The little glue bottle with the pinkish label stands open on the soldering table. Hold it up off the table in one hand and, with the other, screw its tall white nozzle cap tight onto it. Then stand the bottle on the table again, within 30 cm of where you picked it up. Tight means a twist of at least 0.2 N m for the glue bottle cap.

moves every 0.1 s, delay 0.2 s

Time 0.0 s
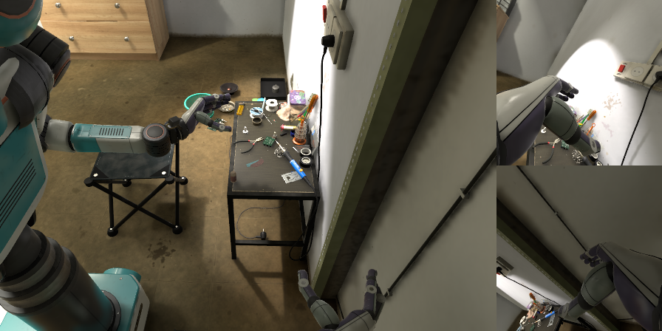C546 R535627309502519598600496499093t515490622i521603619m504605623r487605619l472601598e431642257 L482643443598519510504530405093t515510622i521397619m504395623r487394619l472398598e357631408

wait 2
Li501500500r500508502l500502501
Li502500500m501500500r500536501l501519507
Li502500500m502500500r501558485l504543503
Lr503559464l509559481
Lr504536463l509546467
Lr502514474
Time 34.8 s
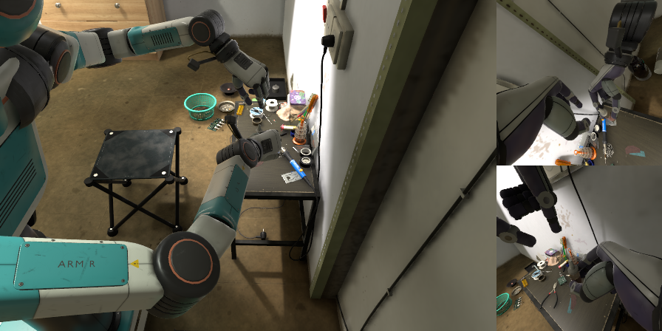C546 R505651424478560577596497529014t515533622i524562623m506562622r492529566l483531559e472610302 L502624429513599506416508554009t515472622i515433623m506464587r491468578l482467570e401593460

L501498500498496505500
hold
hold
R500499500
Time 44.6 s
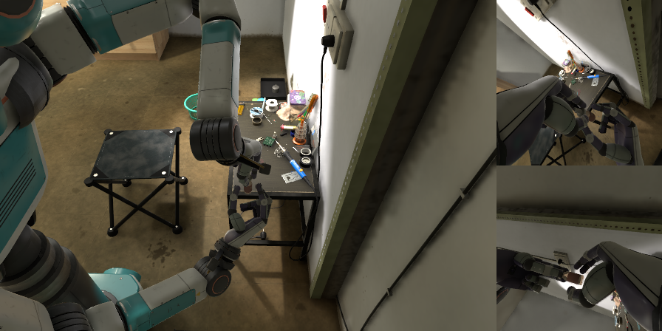C546 R497646372490436576599500512036t515522622i524573623m506573623r492532578l482532570e417649290 L497636373499600499461499408012t515466622i523439623m506439623r492471564l483469556e478550420

R500499500500500501500t500504500i500499500m500497500
R499498500500500503500t500505500i500497500m500496500
R498498500501500503500t500505500m500496500
R499499500t500505500i500498500m500496500e500501496
Rt500504500i500497500m500496500e502500497
Rt500504500m500496500
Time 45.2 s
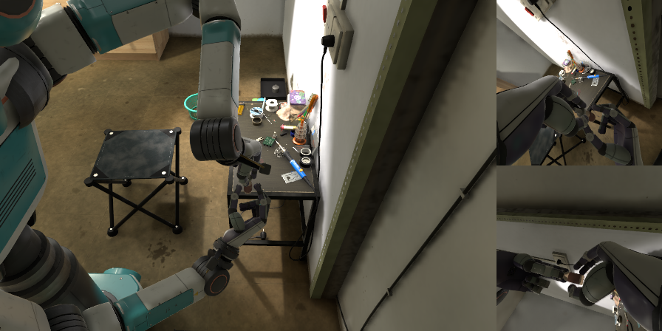C546 R497646372492435575599503512027t515527622i524570623m506568622r492532578l482532570e416649289 L497636373499600499461499408012t515466622i523439623m506439623r492471564l483469556e478550420

Rt500504500i500498500m500496500
Rt500504500i500498500m500496500
Rt500504500i500498500m500496500
Rt500499499i500497500m500501500
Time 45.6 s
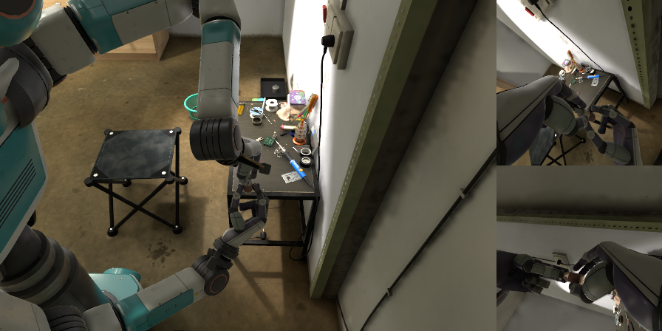C546 R497646372492435575599503512019t515532622i524568623m506564623r492532578l482532570e417649289 L497636373499600499461499408012t515466622i523439623m506439623r492471564l483469556e478550420

hold
Rt500499500i500497501
Ri500497500
Ri500496499
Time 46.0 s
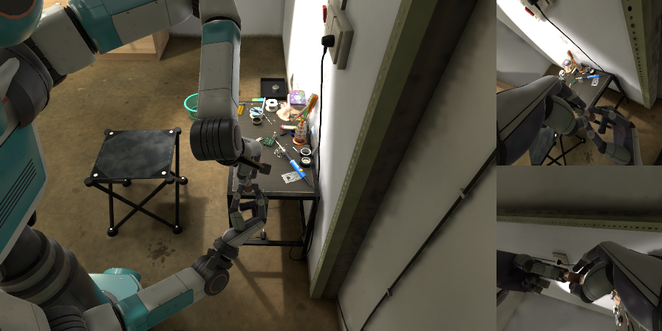C546 R497646372492435575599503512018t515531622i524565623m506564623r492532578l482532570e417649289 L497636373499600499461499408012t515466622i523439623m506439623r492471564l483469556e478550420

Ri500496499
R500499500
Rt500506498i499501500m500498499r500500499
Rt501511497i499500500m500496499r500499496l501500497
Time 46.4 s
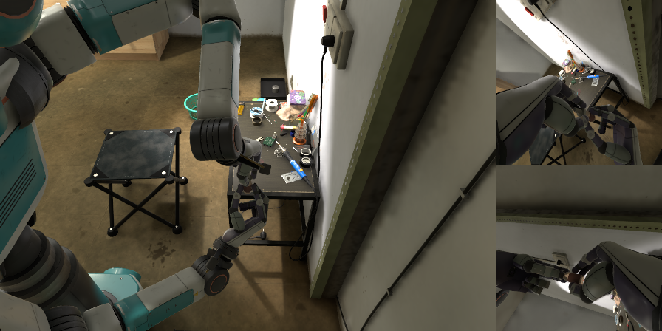C546 R497646372492435575599503512017t515531623i524561622m506564623r492532578l482532570e417649289 L497636373499600499461499408012t515466622i523439623m506439623r492471564l483469556e478550420

R500499500t501508498m500497499l501499496
Ri499497499m500497499r500499496
Rt501507497i499495499m499495498r500499496l501499496 L500499500500502500500
Rt501509497r500499496l502500496 L500499500499509500500
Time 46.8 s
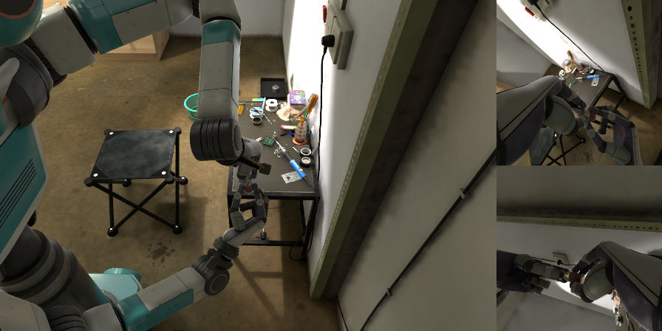C546 R497646372492435575599503512014t515534622i524563623m506564623r492531576l482532568e417649289 L497636373499600500461499408012t515466622i523439623m506439623r492471564l483469556e478550420

Rm500495498r500499496l502500496 L499500500499520500500
Rt501510497i500495499r500499496l501500496 L499500500498534500500e486495520
Rr500499496l500499496 L499500499498545500500
Rr500499496l500500497 L499499500498549500500
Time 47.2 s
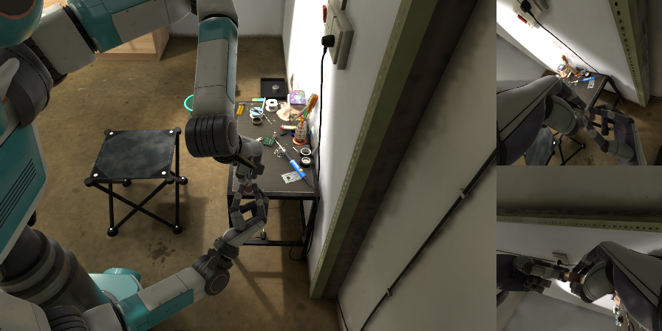C546 R497646372492435575599503512014t515533622i523561622m506563622r492530571l484531562e417649289 L497636373499600499442498419012t515466622i523439623m506439623r492471564l483469556e475548425

Rt502511496m499495498r500499496l500500498 L499499500498550500500t501488496i500506499m500507497
Ri499495499r500500496l500501498 L500500500497550500500t501487495
L500500500497550501500
Rt502512496m500494498r500500497 L499500500498550501500m500507497
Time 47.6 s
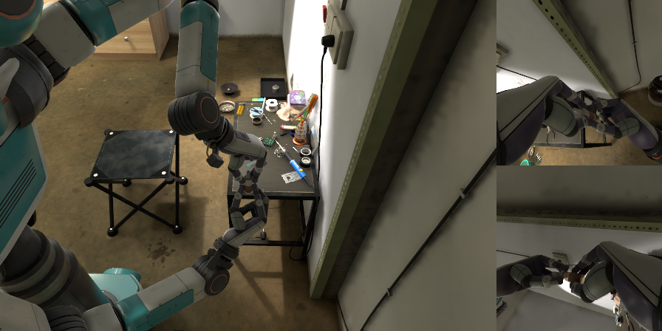C546 R497646372492435575599503512013t515534622i524561622m506563622r492528567l483531558e417649289 L497636373497600498402496480012t515466622i524440622m506439623r492471564l483469556e460545441

Ri499494498r500500497 L499500500497548500500
L499500499497542500500
L499499499498537501500
Rt502513496m500493498 L500499499498533501500
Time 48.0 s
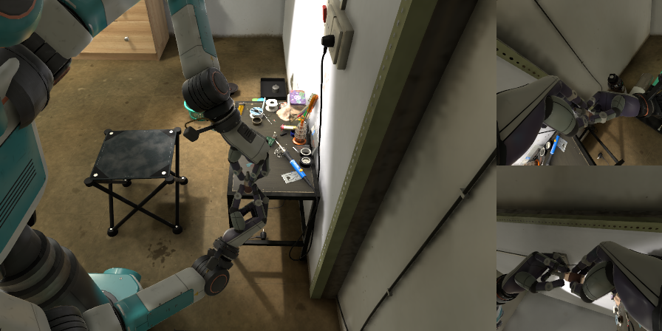C546 R497646372492435575599503512013t515534622i524561622m506562622r492528564l483531556e417649289 L497636373494600498414496551011t515466622i524440622m506439622r492471564l483469556e450538446

Rt503514495 L501498499498528500500
L501499499498524499500e521472456
L500499499498523500500e513490476
L499499500499523501500e509501489
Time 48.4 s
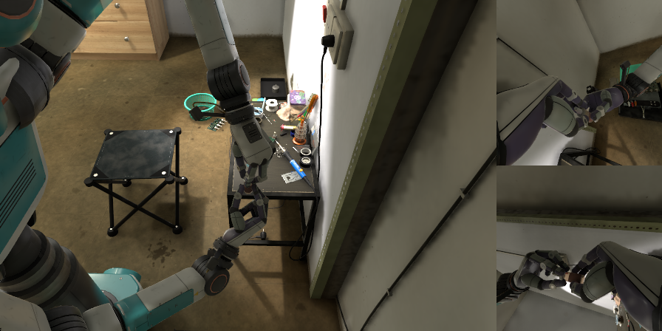C546 R498646372492435575599503512013t515533622i524561622m507562623r492528564l483531556e417649289 L497636373494600499447497585011t515466622i524440622m506440622r492471564l483469556e460520427

L499500499499530501500e510508495
L499499498498540501500e513516498
L499500500498547501500e515524501
L499500500498549500500e515530504
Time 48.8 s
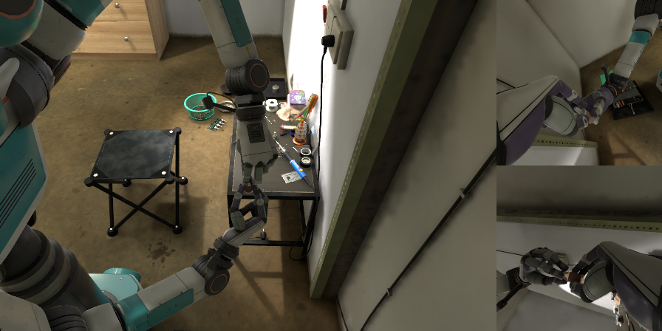C546 R497646372492435575599503512013t515533622i524561622m507562623r492528564l483531556e417649289 L497636372493600500479499598011t515466622i524440622m506440622r492471564l483469556e463521424

L499500499498550500500e515535505
L499500499498550501500e516539503
Re501500500 L500500500498550501500e517536495
L500500500497550501500e517528487
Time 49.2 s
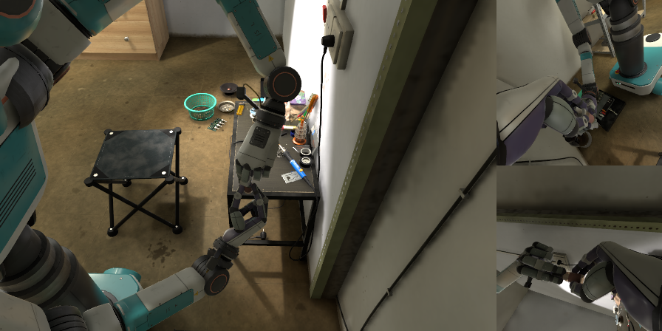C546 R497646372492435575599503512013t515533622i524561622m507562623r492528564l483531556e417649289 L497636373493600503550501586011t515466622i524440622m506440622r492471564l483469556e469534425

L500499498497549501500e516523484
L499499498497546501500e513526488
L499500498498537500500e508523494
L499499498499524500500e505517496
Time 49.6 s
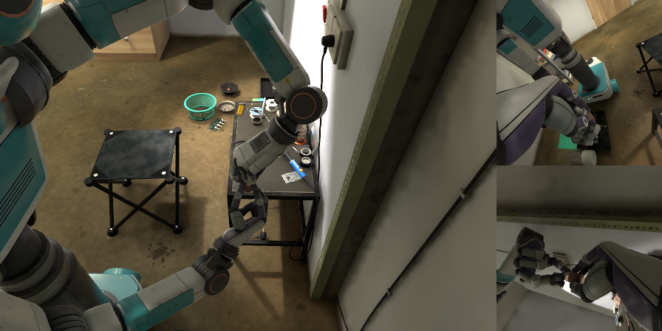C546 R497646372492435575599503512013t515533622i524561622m507562623r492528564l483531556e417649289 L497636373495600504598504520011t515466622i524440622m506440622r492471564l483469556e478550420

R500500500 L499500498499513501500
L499500499t500489496i499504499m500505498
L499499499500501500500t499490497i499503499m500504499
Lt499491497
